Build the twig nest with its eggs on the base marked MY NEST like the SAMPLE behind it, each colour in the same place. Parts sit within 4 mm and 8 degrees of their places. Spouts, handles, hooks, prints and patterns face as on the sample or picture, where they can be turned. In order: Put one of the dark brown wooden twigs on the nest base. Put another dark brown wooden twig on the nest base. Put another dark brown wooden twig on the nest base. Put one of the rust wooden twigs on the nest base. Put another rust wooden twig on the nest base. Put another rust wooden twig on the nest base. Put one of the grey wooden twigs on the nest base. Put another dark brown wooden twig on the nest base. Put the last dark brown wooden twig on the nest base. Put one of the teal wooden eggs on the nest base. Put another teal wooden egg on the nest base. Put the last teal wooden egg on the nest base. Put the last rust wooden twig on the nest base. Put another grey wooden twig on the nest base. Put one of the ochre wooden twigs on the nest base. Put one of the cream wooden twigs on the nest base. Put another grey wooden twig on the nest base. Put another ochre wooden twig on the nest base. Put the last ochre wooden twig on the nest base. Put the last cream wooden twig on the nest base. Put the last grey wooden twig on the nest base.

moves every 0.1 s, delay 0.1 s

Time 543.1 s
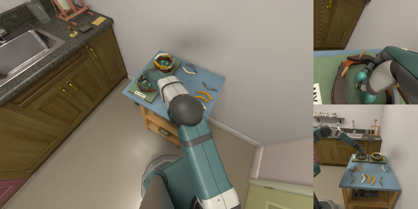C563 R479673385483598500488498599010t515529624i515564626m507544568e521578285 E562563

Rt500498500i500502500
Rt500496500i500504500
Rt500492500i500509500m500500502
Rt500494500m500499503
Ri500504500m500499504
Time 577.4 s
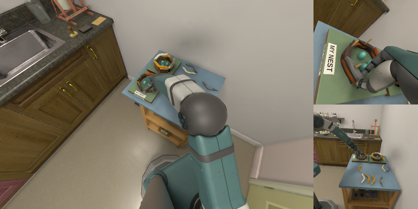C563 R491667368506600502461500592004t515533624i516561626m506544569e525560276 E562563

Rt500499500i500499500
Rt500498500i500502500
Rt500496500i500504500
Rt500494500i500507500m500500501
Rm500500502
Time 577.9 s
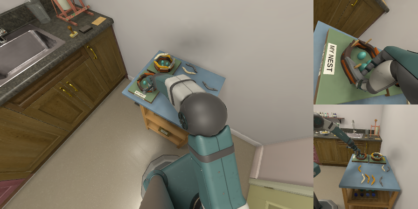C563 R491667368506600502461500592008t515530625i516563626m506544569e525560276 E562563

hold
Ri500501500m500500502
Rm500500502
hold
R500497500m500500502
R500491500
R504482501
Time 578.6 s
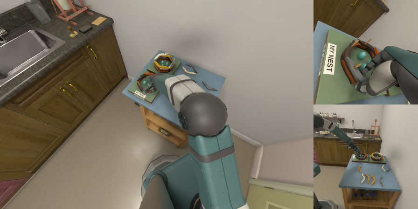C563 R491666368506600502461500592015t515526625i516568626m506544573e525560275 E562563

R511473503500502500500
R524474506500504500500
R539482509500507500500
R549490511500509500500
R552497511500509500500
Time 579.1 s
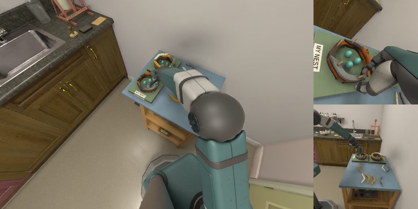C563 R501655371506600502467500594015t515526625i516568626m506544574e530555272 E562563

R553501509500509500500
R554504507500510500500
R554506505500510500500
R554507503500509500500
R554508501500509500500
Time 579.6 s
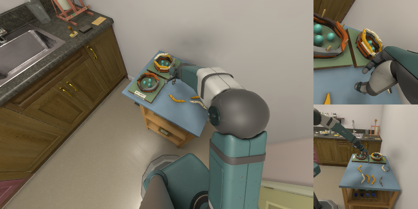C563 R529656375505600501484500599015t515526625i516568626m506544574e541554274 E562563

R555509499500509500500
R555510498500509500500
R554511496500509500500
R553511494500509500500
R553511492500509500500
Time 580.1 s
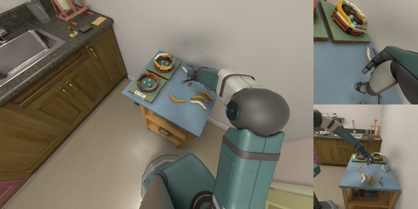C563 R557661375505600500501500600015t515526625i516568626m506544574e552556275 E562563

R551511491500509500500
R547511490500508500500
R537509491500507500500
R526506493500505500500
R515503496
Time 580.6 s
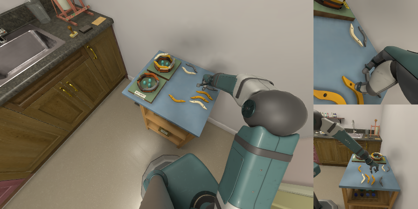C563 R581667370505600499517500599015t515526625i516568626m506544574e562558275 E562563

R506501498
R502500499
hold
hold
R501504500
R501510500
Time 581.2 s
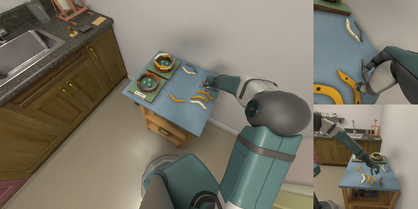C563 R585668369505600499519500598015t515526625i516568626m506544574e564558275 E562563

R501518500
R501522500501501500500
R501520500
R500516500500500500500
R500511500
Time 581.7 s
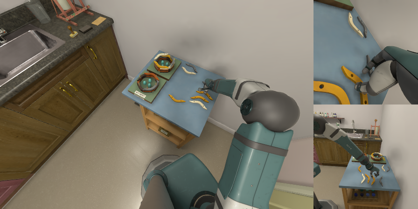C563 R586677369505600499520500598015t515526625i516568626m506544574e565563279 E562563

R500507500
hold
hold
hold
Rt500506500i500494500
hold
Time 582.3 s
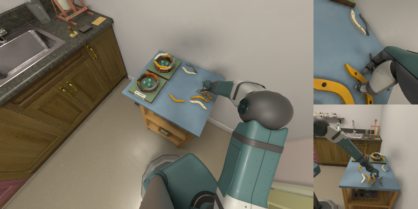C563 R586680369505600499519500598015t515526625i516568626m506544574e565565280 E562563

Rt500506500i500493500
Rt500506500i500494500
Rt500504499i500495499
Rt500504499i500495499m500499498
Rt500505498i501494498m500500497
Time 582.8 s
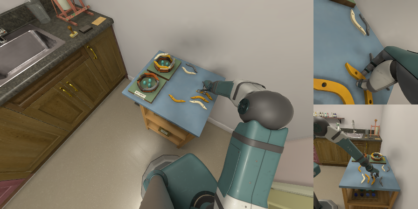C563 R586680369505600499519500598004t515533625i515560626m506544574e565565280 E562563

Rt500505499
R500497500m500500497
R500491500
R493485499498496499500
R480479499493488496500
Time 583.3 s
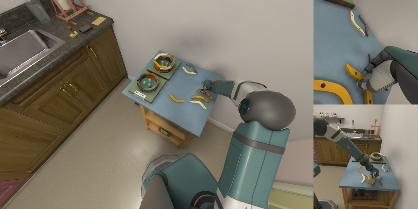C563 R585678369505600499519500598003t515533625i516559626m506544570e565564279 E562563

R466478499488480493500
R455479498485473491500
R449483495484468490500
R446484493483465490500
R446485490483464491500
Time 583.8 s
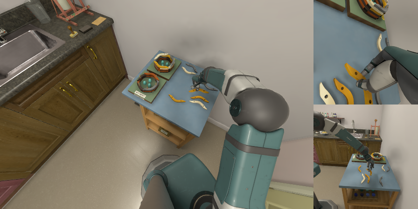C563 R565667367525595482475524594003t515533625i516559626m506544570e556559278 E562563

R447487488484464492500
R448488485484464493500
R449489483484463494500
R450489482484463495500
R452489480484463496500
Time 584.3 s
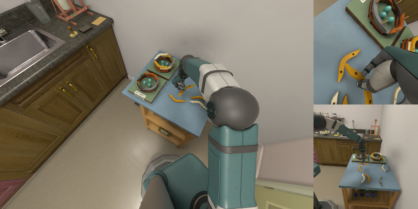C563 R539660359551584482430553547003t515533625i516559626m506544570e542560279 E562563

R455490477484463496500
R457490476484462497500
R458490475484463498500
R460490473483463499500
R462490472482463500500
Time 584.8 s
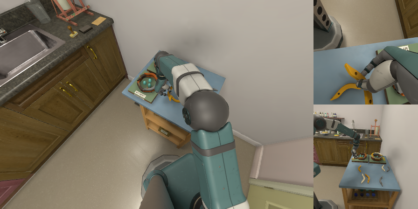C563 R515654347562578500424561476003t515533625i516559626m506544570e528563279 E562563

R464490471482463501500
R466490470482464502500
R468489469481465503500
R476492476484473502500t501506498i500497499
R489497489492487501500
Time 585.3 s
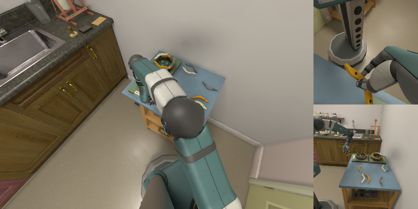C563 R496648332555583514460540418003t515533625i516559626m506544570e515566276 E562563

hold
hold
hold
hold
R488496486491486501500
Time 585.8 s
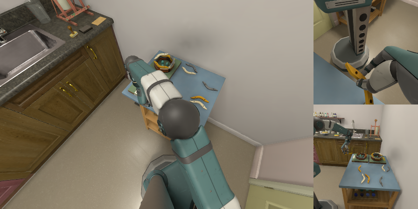C563 R494648331553583514465536414003t515534624i516560626m506544570e513567275 E562563

R476492472482472503500
R472491468479469504500
R477493472480474504500
R485496480485481503500
R491498488490488503500
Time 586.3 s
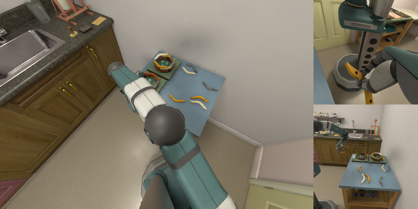C563 R482644317542590508506506400003t515534624i516560626m506544570e505569272 E562563

R497500494
hold
hold
hold
hold
B500500495
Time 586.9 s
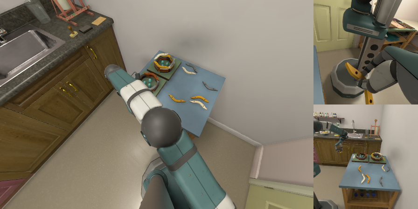C563 R481644315540591506513500401003t515534624i516560626m506544570e503570271 E562563

B500500487
B500500477
B500500467
R501499501 B500500458
B500500450
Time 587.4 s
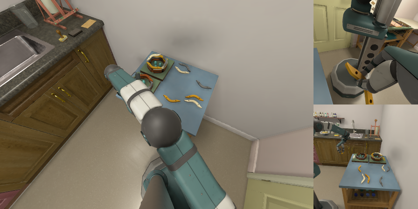C563 R481644315540591506513500401003t515534624i516560626m506544570e502570271 E562563

R501500500 B500500444
B500500437
R501500500 B500500431
B500500426
B500500423
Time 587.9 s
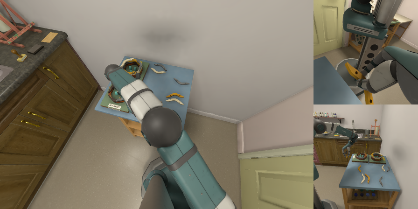C563 R481644315540591505513500401003t515534624i516560626m506544570e501570270 E562563

B500500420
B500500419
B500500418
B500500419
B500500421
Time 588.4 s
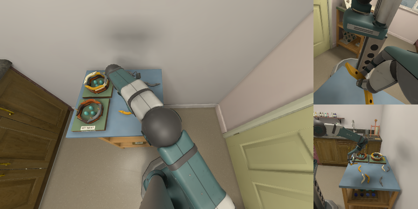C563 R481644315540591505513500401003t515534624i516560626m506544570e501570270 E562563

B500500424
Rt501504500i501495499 B500500428
B500500434
B500500440
B500500447
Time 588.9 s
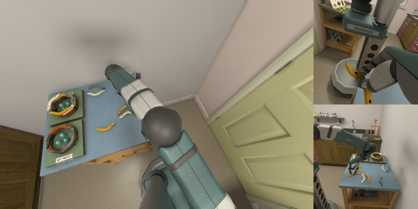C563 R481644315540591505513500401003t515533625i516559626m506544570e501570271 E562563

Ri500496499 B500500455
Rt500503499 B500500464
R499499499i500497499m500500501 B500500473
B500500482
R499500499t500503499m500500502 B500500491
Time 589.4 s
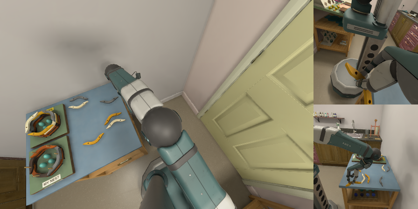C563 R481644315540591505513500401003t515533625i516559626m507544570e502570271 E562563

R499500499 B498500498
R499500499m500500502 B493500501
Rt500504499i500496499m500500501 B487500501
Ri501496499 B481500500
Rt501505499m500500499 B475500500
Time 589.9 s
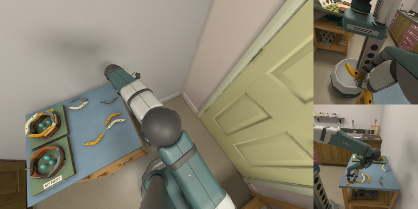C563 R481644315540591506513500401003t515533625i516559626m507544572e504570272 E562563

Rm500500498 B468500500
B463500500
Rt500504499 B458500500
Ri500496499 B453500500
B448500500
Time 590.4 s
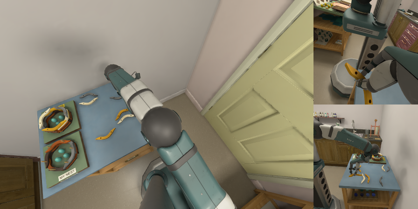C563 R481644315540591506513500401003t515533625i516559626m507544570e505570272 E562563

B443500500
Rt500503499 B439500500
Ri501497499m500500501 B436500500
B434500500
Rt501504499 B431500500
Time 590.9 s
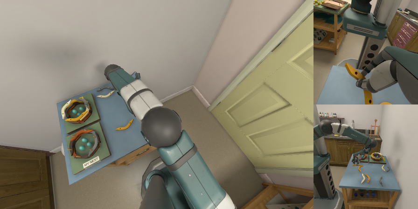C563 R481644315540591506513500401003t515533625i516559626m507544571e506570273 E562563

Rt501505499i500495499 B429500500
Rm500500499 B427500500
B427500500
B426500500
Rt500504499i500496499 B426500500
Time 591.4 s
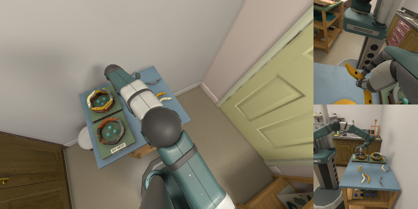C563 R481644315540591506513500401003t515533625i516559626m507544571e506570273 E562563

Rt500503499i500497499 B427500500
B428500500
Rm500500501 B430500500
B432500500
Rt501504499 B435500500
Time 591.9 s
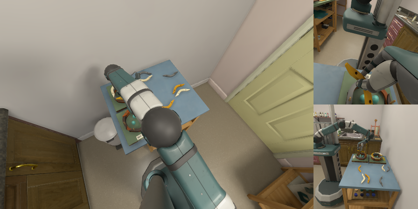C563 R481644315541591506513500401004t515533625i516559626m507544571e506570273 E562563

Rt501505499i501496499 B438500500
Rm500500499 B442500500
Rt500505499i501495499 B446500500
B450500500
Rt500504499i500496499 B455500500
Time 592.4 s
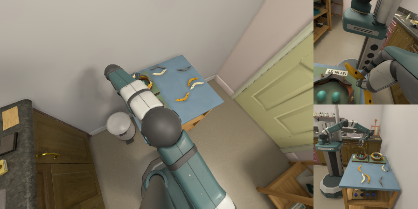C563 R481644315540591506513500401003t515533625i516559626m507544571e505570273 E562563

B460500500
Rt500503499i500497499 B466500500
Rm500500501 B472500500
B478500500
B484500500
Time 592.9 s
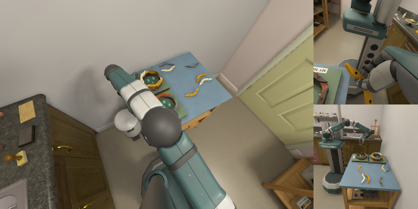C563 R481644315540591506513500401003t515533625i516559626m507544571e504570272 E562563

Rt501504499 B490500500
Ri501496499
hold
Rm500500499
hold
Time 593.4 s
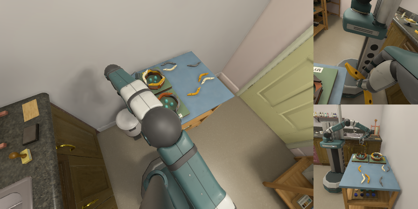C563 R481644315540591506513500401003t515533625i516559626m507544571e503570271 E562563

hold
hold
R505498502500501500500
R511497504500502500500
R522498507500505501500
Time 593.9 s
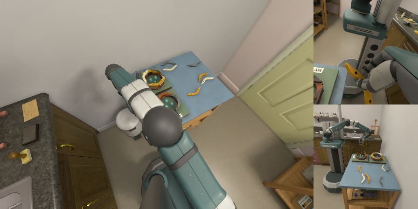C563 R482644316540591505512500401003t515533625i516559626m507544570e503570271 E562563

R532499510500507501500
R540500511500508501500
R545503511500509501500
R546506509500510501500
R546508507500510501500
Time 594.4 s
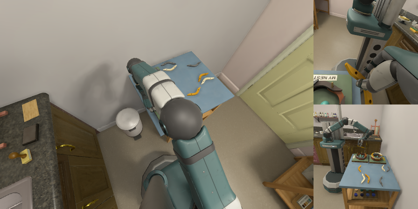C563 R502645321539592499497500400003t515533625i516559626m507544570e514565275 E562563

R540510505500509501500
R533513503500507501500
R521513501500505500500
R509510500
R502506499
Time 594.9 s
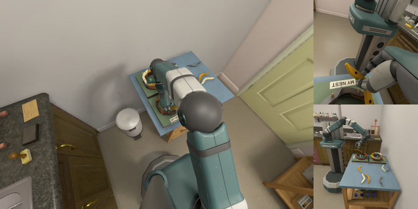C563 R520651323537593494484500401003t515533625i516559626m507544570e525564278 E562563

hold
hold
hold
R500505500
R500510500
R500511500
